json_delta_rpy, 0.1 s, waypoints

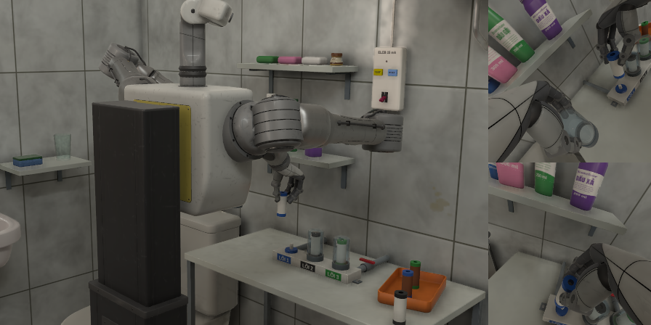R 527 133 993, 7 32 -95, 99 -14 2, 21, tips 15 32 134, 25 68 136, 7 70 136, -11 61 131. L 499 323 1004, 0 0 -100, -94 34 0, 44, tips 14 -21 134, 25 -80 135, 7 -81 136, -11 -74 132. Base. Camera -858 -1099 1458, 69 70 -19, 71 -70 1

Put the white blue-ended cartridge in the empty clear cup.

{"right": {"position": {"x": 28.3, "y": -19.8, "z": -75.6}, "rotation": {"roll": -0.9, "pitch": -0.2, "yaw": -3.7}, "grip": 0.06, "thumb": {"thumb_x": 2.0, "thumb_y": 30.1, "thumb_z": -12.0}, "index": {"index_x": -2.5, "index_y": -19.0, "index_z": -6.9}, "middle": {"middle_x": -0.9, "middle_y": -13.0, "middle_z": -6.0}, "ring": {"ring_x": 0.0, "ring_y": -0.1, "ring_z": 0.0}}, "left": {"position": {"x": 0.3, "y": -0.5, "z": 0.5}, "rotation": {"roll": 0.0, "pitch": -0.1, "yaw": 0.5}, "grip": 0.28, "thumb": {"thumb_x": -3.0, "thumb_y": -19.0, "thumb_z": -4.0}, "index": {"index_x": -1.1, "index_y": 11.6, "index_z": -2.0}, "middle": {"middle_x": 0.1, "middle_y": 7.2, "middle_z": -1.6}, "ring": {"ring_x": 0.0, "ring_y": -0.7, "ring_z": 0.1}}, "base": {"forward": -0.1, "left": 0.3, "turn_left": 0.0}}
